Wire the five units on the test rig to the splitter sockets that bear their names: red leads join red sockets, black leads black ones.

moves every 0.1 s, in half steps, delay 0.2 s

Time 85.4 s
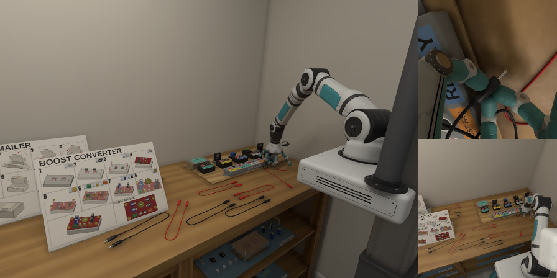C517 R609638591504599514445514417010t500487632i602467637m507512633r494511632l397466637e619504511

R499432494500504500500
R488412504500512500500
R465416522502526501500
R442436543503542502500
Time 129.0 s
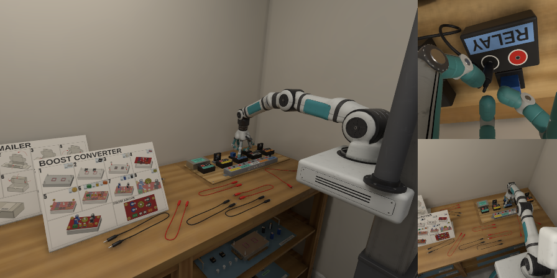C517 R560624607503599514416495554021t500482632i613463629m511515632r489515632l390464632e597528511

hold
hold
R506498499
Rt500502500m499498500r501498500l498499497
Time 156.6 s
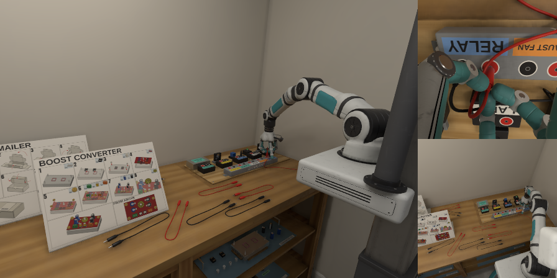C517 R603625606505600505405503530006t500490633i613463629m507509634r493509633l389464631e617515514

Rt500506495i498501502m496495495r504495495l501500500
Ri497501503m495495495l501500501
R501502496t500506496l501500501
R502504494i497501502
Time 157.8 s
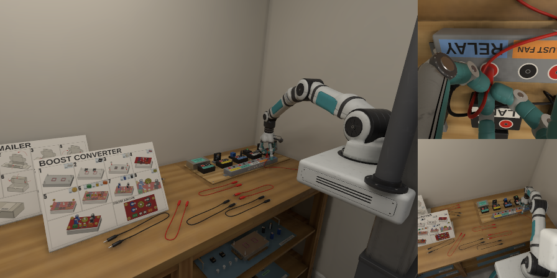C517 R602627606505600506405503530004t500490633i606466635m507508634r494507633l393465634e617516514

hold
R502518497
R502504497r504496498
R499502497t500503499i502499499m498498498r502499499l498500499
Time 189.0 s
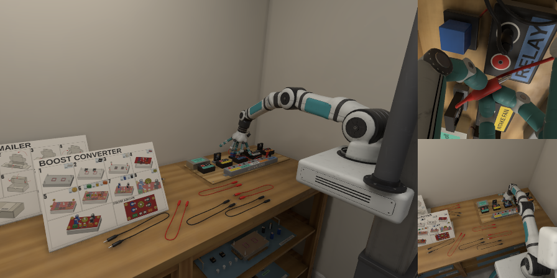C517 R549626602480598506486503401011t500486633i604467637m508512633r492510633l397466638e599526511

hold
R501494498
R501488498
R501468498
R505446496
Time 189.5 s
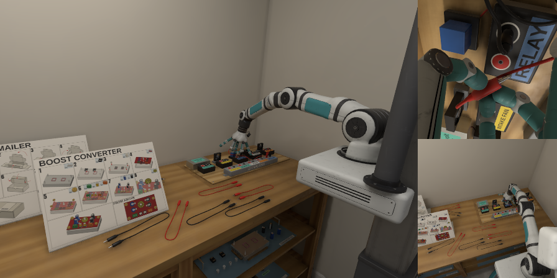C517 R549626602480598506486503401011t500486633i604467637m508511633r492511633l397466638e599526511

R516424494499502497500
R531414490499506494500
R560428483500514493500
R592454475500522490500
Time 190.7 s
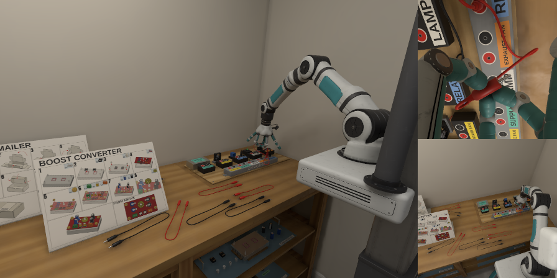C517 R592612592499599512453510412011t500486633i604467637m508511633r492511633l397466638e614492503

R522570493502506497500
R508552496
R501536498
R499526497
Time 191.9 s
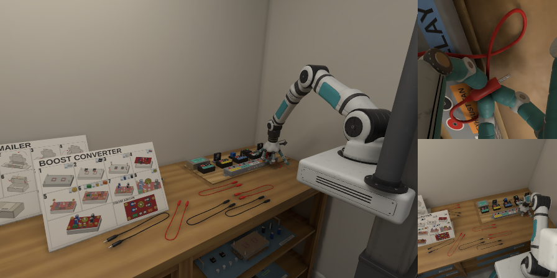C517 R604635588503599514445514418010t500485633i604467637m507511632r492508630l397466638e617502509

R506468495
R503430492501502498500
R491410499501510498500
R470408516500522500500
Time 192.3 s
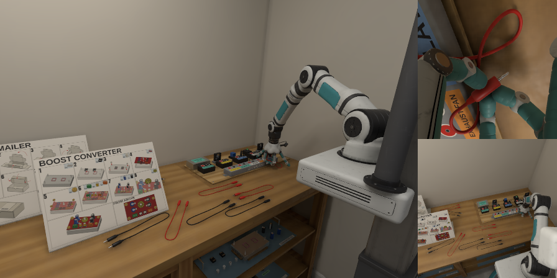C517 R605635587504599513445513417011t500486633i604467637m507511633r493510632l397466638e617500508

R440428539502542501500
R416458556505558503500
R404486560507564504500
R409508556507560504500
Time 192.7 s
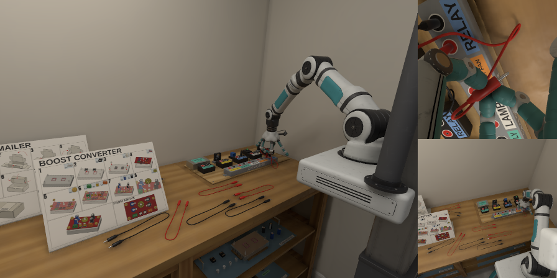C517 R599618591506599514432514428011t500486633i604467637m507511633r493510632l397466638e615493504

R434540540505544503500
R464566524503526502500
R487568508502512501500
R497554501502504501500
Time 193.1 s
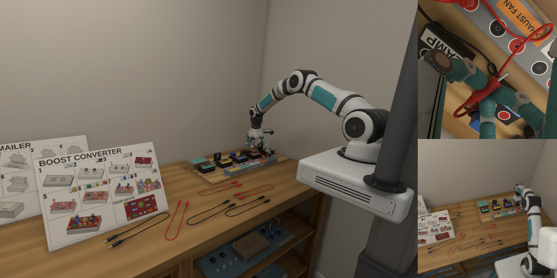C517 R580620602510599514408514462011t500486633i604467637m507511633r493510632l397466638e605509509

R501536498
R503526495
R505514489
R507502483
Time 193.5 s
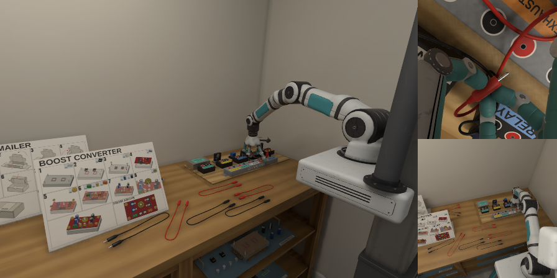C517 R578632604510598514406514468011t500486633i604467637m507511633r493510632l397466638e603520511

R508490481
R508488481
R508490481
R507490483
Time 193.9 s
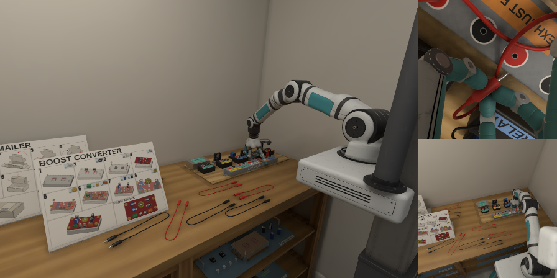C517 R579633601510598514406514468011t500486633i604467637m507512633r493510632l397466638e604517511

R504482491t500502499r501499499
R502476497
R501466498
R498458499500498500500
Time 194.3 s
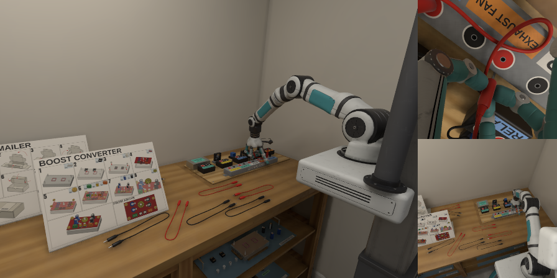C517 R580631598510598514406514468010t500487632i604467637m507512633r492510632l397466638e604512510

R490440500499488502500
R477428501495476504500
R456434504493454507500
R438452506493434510500
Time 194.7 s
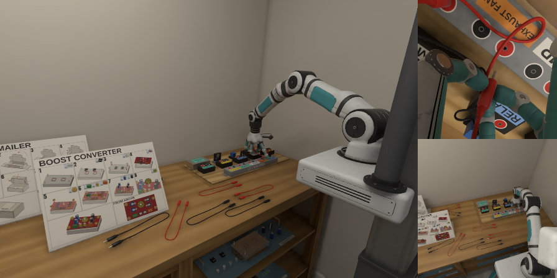C517 R579622598509599514408514464010t500487632i604467637m507511633r493510632l397466638e605507508

R425466507494422513500
R421472509497416515500
R423480510502418516500
R431490509504424515500
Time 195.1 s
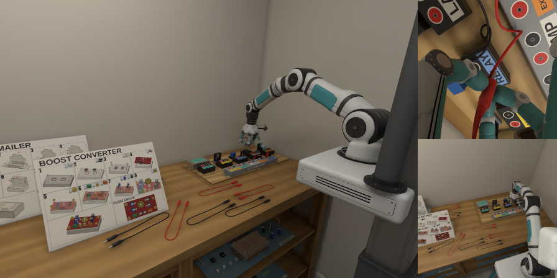C517 R567611600497599511431506428010t500487632i604467637m507511633r493510632l397466638e603506507

R446508505505440511500
R464524502504460508500
R483542500501482506500
R498550499501494503500
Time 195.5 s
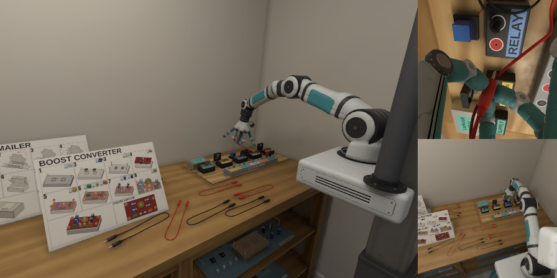C517 R551610602483598507478503402010t500488632i604467637m507511633r493510632l397466638e600514509

R504554498
R503548499
R501536498502502501500
R501522498
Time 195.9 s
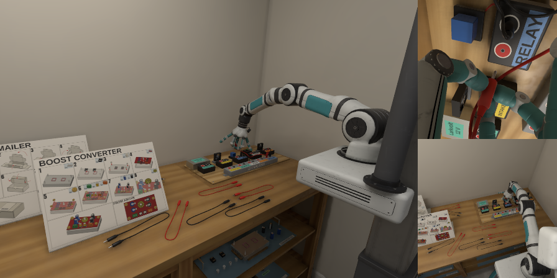C517 R549620602480598506487503401010t500488632i604467637m507511633r493510632l397466638e599522510

R502510497
hold
hold
hold
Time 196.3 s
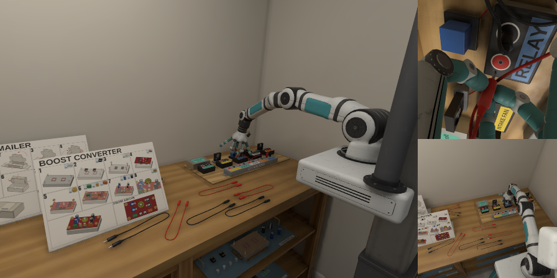C517 R549626602480598506486503401010t500488632i604467637m507511633r493510632l397466638e599526511

R502504497503500499500
R503508495506500499500
R504510493506500499500
R504512493506500499500
R505512496504500501500
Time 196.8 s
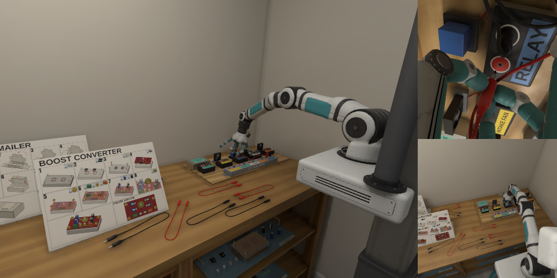C517 R549627602480598508486505401010t500488632i604467637m507511633r493510632l397466638e599525511

R503510499
R504506501
R504504498
R504500498
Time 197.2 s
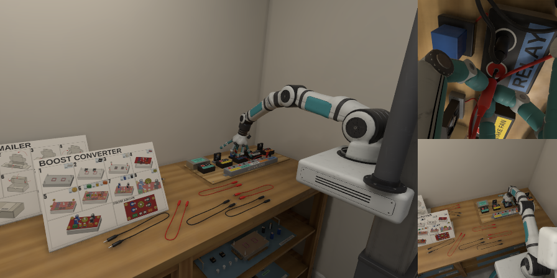C517 R550630601480597511486508401010t500488632i604467637m507511633r493510632l397466638e599524510

R506500499
R510500500
R510500500498500499500
R509500501
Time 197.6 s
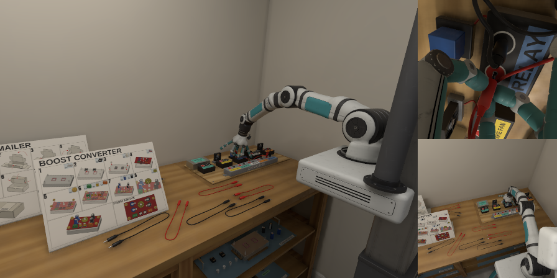C517 R550631601480597511486508401010t500488632i604467637m507512633r493510632l397466638e599524511

R506500502497500501500
hold
hold
hold
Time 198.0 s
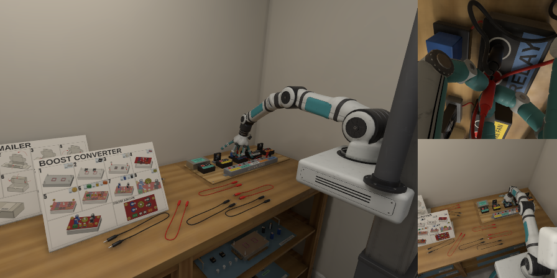C517 R552631602481598510486507401009t500488632i604467637m507512633r493509631l397466638e600525511

R501496498
R501490498
R498484496502500501500
R495480494503500499500
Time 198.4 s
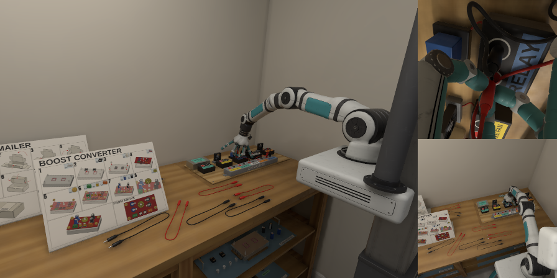C517 R552631602480598509486507401009t500488632i604467637m507512633r493509631l397466638e600525511

R491484492
R492488494503500499500
hold
R501496498
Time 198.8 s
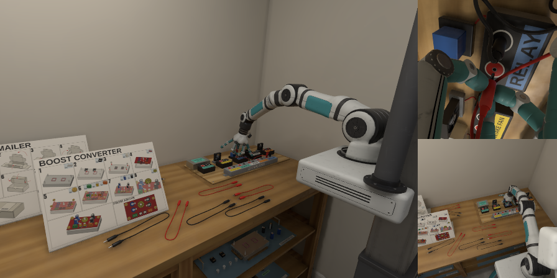C517 R550628601481598510486508401009t500488632i604467637m507511633r493509631l397466638e599522510

R501496498
hold
R501498498
R504504501497500501500
R508510503494500501500
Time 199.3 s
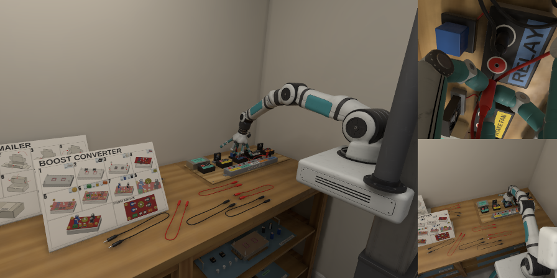C517 R550628601481597511486509401009t500488632i604467637m507511633r493509631l397466638e599521510

R508514503
R504512501
R501506498
R502502497
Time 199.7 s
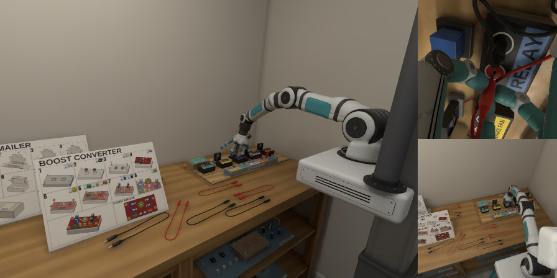C517 R551630602480598509486506401009t500488632i604467637m507511633r493509631l397466638e599525511

R503500499
R504500501
R504500501
R506500499
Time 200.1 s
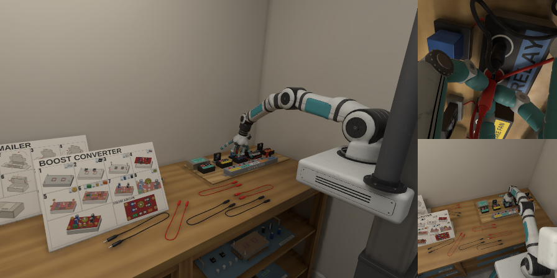C517 R551631602480598509486506401009t500488632i604467637m507511633r493509631l397466638e599526511

R506500499502500501500
hold
R504500498
hold
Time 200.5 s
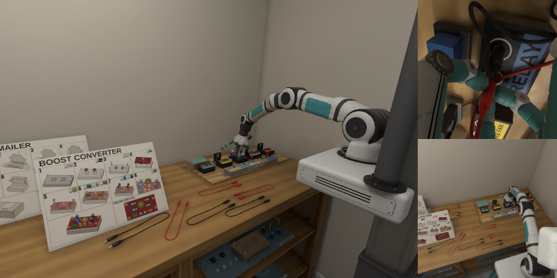C517 R552631602480598509486507401009t500488632i604467637m507512633r493509631l397466638e600526511

hold
hold
R501496498
R501490498
R498484496
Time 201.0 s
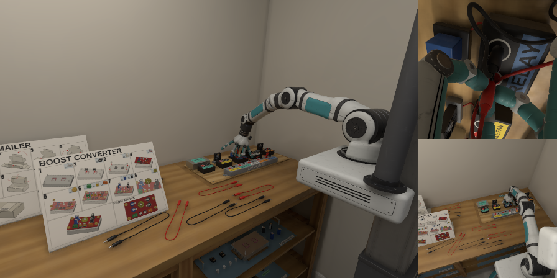C517 R552631602480598509486507401009t500488632i604467637m507511632r493509631l397466638e600526511

R493480496
R490484493498500499500
R492488494
R495492497
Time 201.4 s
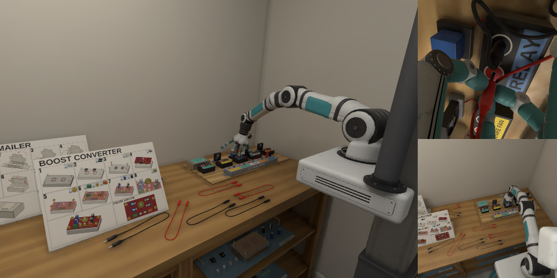C517 R551629602480598509486507401009t500488632i604467637m507511633r493509631l397466638e600524511

hold
hold
hold
R502494497
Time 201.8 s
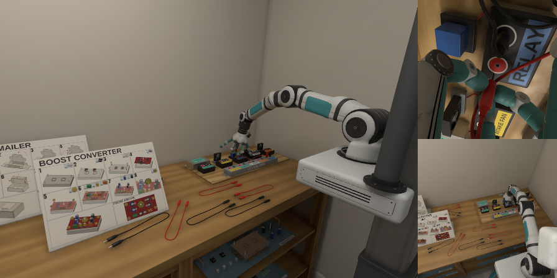C517 R550628601481598509486506401009t500488632i604467637m507511633r493509631l397466638e599524510

R502488497
R501468498
R502448497
R510426492497504501500
R521420483496512499500
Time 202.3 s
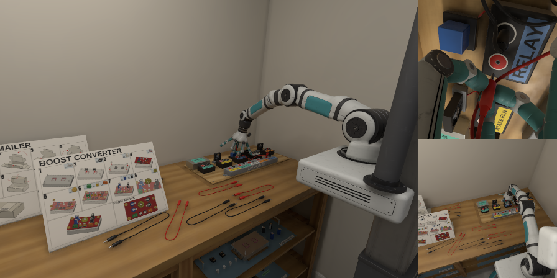C517 R550625601480598509486506401009t500488632i604467637m507511633r493509631l397466638e599521510

R544442464494526498500
R564474445491540496500
R582500430487552494500
R590514424487558491500
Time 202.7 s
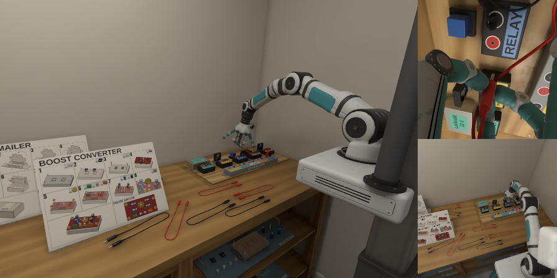C517 R554611598482598508476504403009t500488632i604467637m507511633r493509631l397466638e602507507

R594520421488560492500
R594520421488560492500
R594522421490560490500
R594526421492558490500
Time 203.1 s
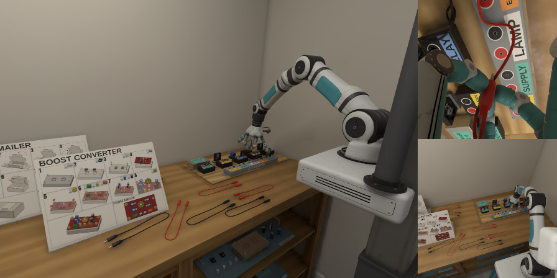C517 R573613582489599506439498421009t500488632i604467637m507511633r493509631l397466638e608491500

R592530422494558491500
R588534424494556491500
R578550435494550491500
R563566446496542492500
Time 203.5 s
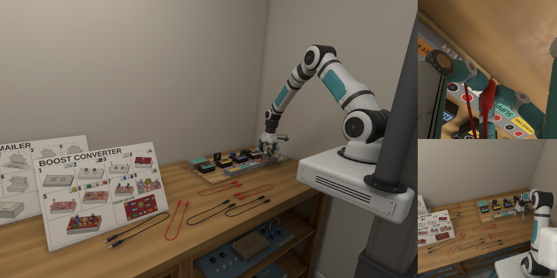C517 R593619566497600503411499454009t500488632i604467637m507511633r493509631l397466638e615482496

R542574463499528494500
R523570480501514496500
R511552495499506497500
R503534502
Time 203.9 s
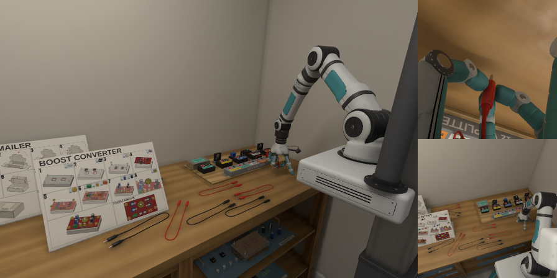C517 R607632554502600501401502484009t500488632i604467637m507511633r493509631l397466638e618484499

R500520507
R499514509
R499512512
R500516510
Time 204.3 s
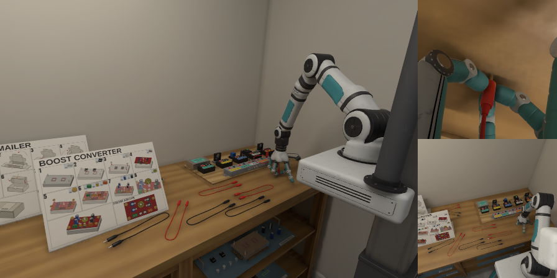C517 R608641554504600500401504486009t500488632i604467637m507511633r493509631l397466638e617491503

R500512507
R499506504i502499498
R500502500t500501500i501500499m500499500
Rt500499500i501500500m500501500r500500499
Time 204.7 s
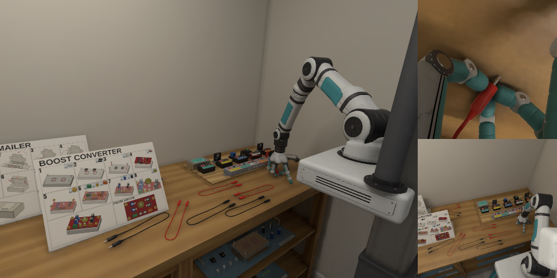C517 R608643557504600500401504486009t500488632i604467637m507511632r493509632l397466638e617494505

Rr500501500
Rt500499500m501501500r499501500
Rt500499500i501500499m501501500r499501500
Rt500497500i502499498m502503500r498503500
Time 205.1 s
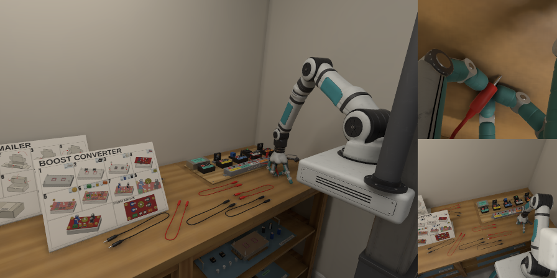C517 R608644557504600501401504486011t500487632i604467637m508512632r492510631l397466637e617494505

Rt500492500i502499499m504505500r496506500l497499498
Rt500490500i504498496m506507500r494509501l495499496
R501500498t500489500i505498496m507509500r493510501l494499495
Rt500489501i505498496m508510501r493511501l494499495
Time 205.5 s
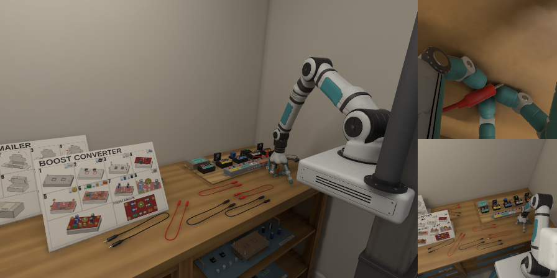C517 R608644557504600501401504486017t500483632i606466635m509515632r490512631l397466637e617494505

Rt500491502i504499497m506508502r494508502l493498494
Rt500494501i502499498l496498496
Rm503504502r497504502l498499498
Rm503503501
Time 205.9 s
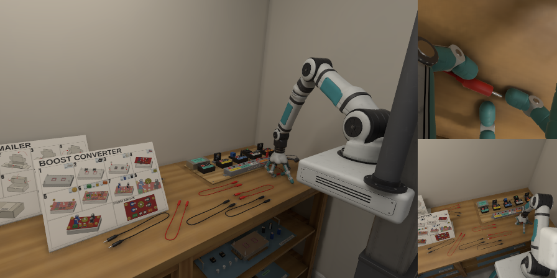C517 R608644557504600500401504486043t500470633i612464630m517524633r483524632l389464631e617494505

Rm503503501r498503501
hold
Rr498503501
hold
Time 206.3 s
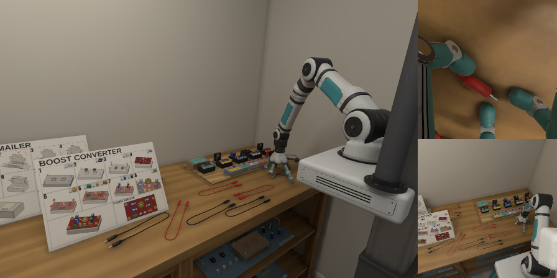C517 R608644557503600500401503486050t500467634i613463629m519527633r481526633l387463629e617494505

R501498498
R501484498m501501501
R501466498m501501501r499501501
R499456497m499499500r501499500
R499458497
R501474498
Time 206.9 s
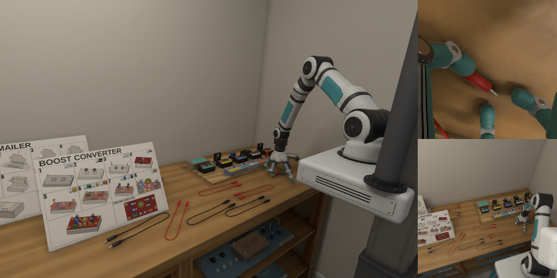C517 R608641557504600500401504486053t500467634i613463629m521528634r479528634l387463629e617492504

R501490498r501499500
hold
hold
hold
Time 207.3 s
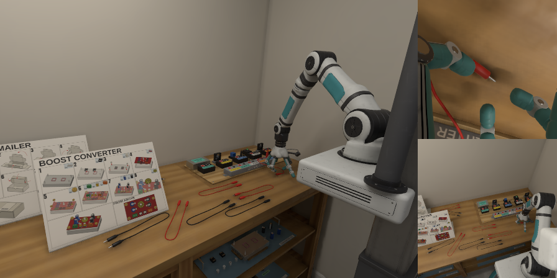C517 R608635557504600500401504486051t500467634i613463629m520527634r480527634l387463629e618488501

R501482498t500502499m499498499r501499499
R503466499500506500500t500505499m497495499r503496499
R503458499502526501500t500508499m495493499r505493499
R503466499502546501500t500510500m493491499r506491499
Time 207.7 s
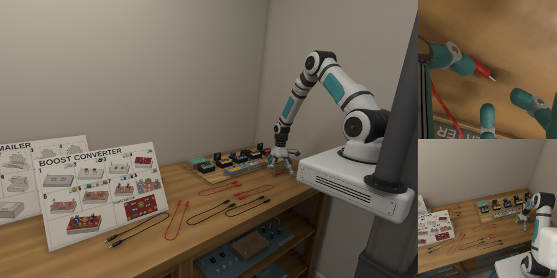C517 R608634557504600500401504486050t500467633i613463629m520527634r481527634l387463629e618487501

R503486502501568503500m496495499r503495499
R505508503501586503500t500506500m497496500r503495500
R507518504500594500500t500502499m499499499r501499499
R504518505500594500500t500502499i498501502m499498499r501498499l504501503
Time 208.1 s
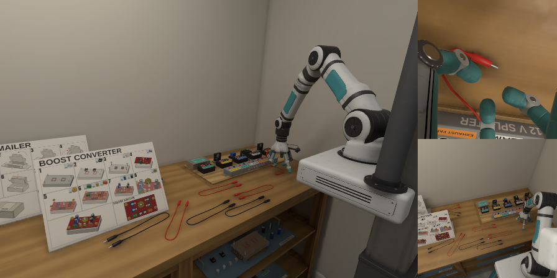C517 R608628557503600500402503518031t500477633i613463629m514519633r486519633l387463629e619483498

R505520503502590501500t500502500i500500499m498498500r502498500l500501500
R506520502502582501500t500501500i499500500m499499500r501499500l500501500
R504518501499562502500t500501499i498501502m499499499r501499499l502501502
R502514501499538502500t500501500i502500499m499499500r501499500l499499499
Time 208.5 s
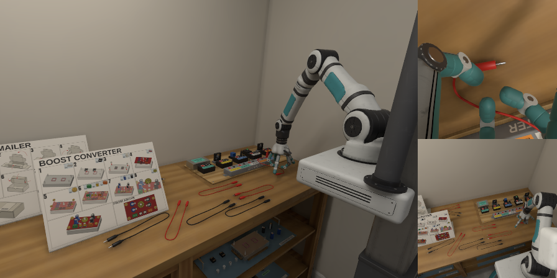C517 R609632559502600499436502576025t500480632i612464630m512517632r488517632l389464631e620487501

R503508499500518500500t500501499i500500501m499499499r501499499l500500501
R501502498t500501500i496501503l503501503
Rt500499500i500500499m500500501r500500501l499500499
Rt500501500i499500501m500499500r500499500l501500500
